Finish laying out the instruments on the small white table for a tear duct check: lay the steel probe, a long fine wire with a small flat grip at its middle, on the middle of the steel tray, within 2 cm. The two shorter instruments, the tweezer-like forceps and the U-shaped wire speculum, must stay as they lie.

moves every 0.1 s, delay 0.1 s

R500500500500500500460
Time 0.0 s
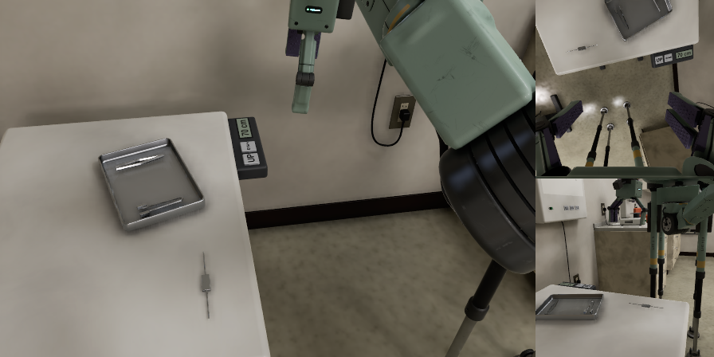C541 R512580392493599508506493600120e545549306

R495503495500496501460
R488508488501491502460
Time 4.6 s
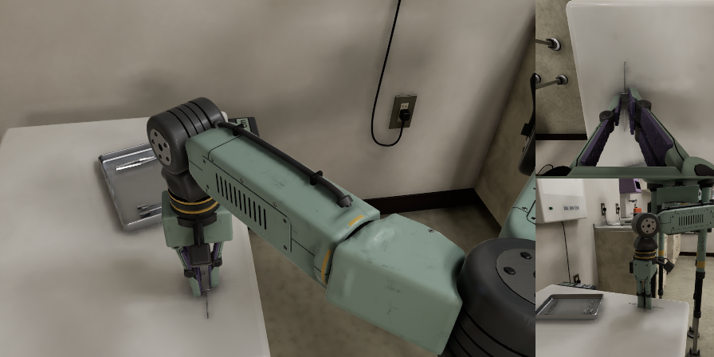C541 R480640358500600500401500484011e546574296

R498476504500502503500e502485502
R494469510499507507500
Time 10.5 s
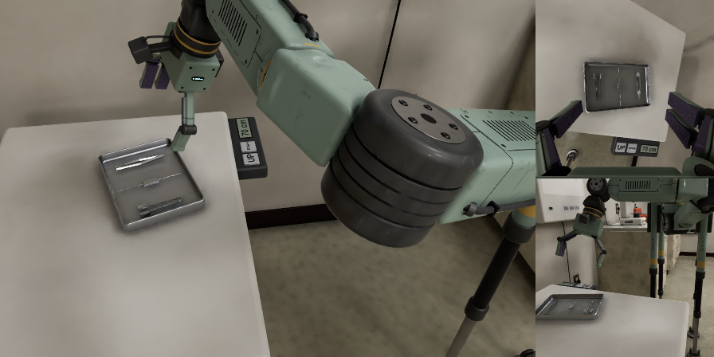C541 R461606409458590512461470587120e527559321

hold
hold
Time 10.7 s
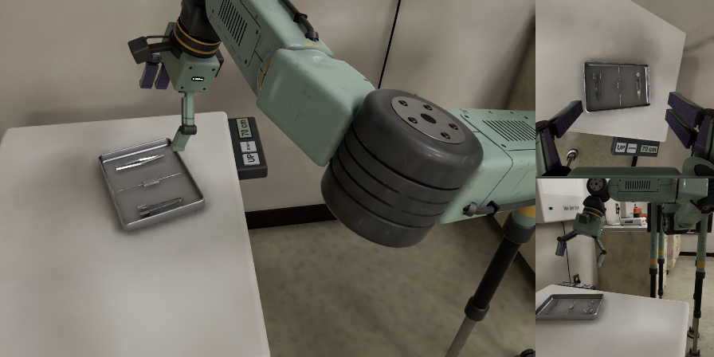C541 R461606409458590512461470587120e527559321

hold
hold
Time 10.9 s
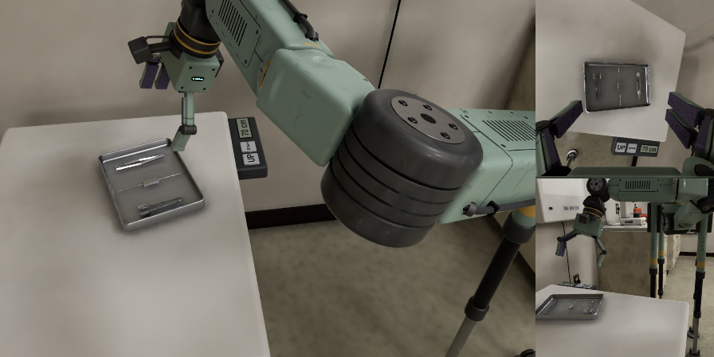C541 R461606409458590512461470587120e527559321

hold
hold
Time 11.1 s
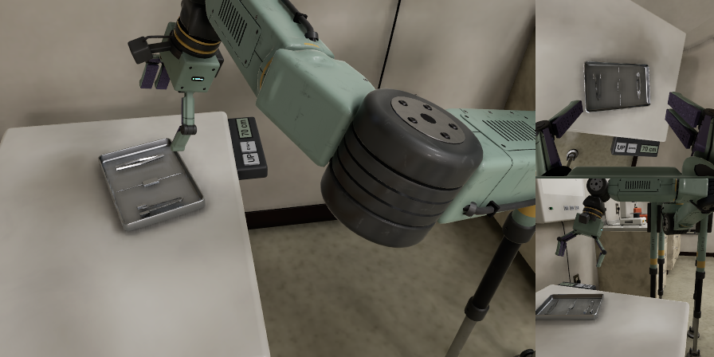C541 R461606409458590512461470587120e527559321

done
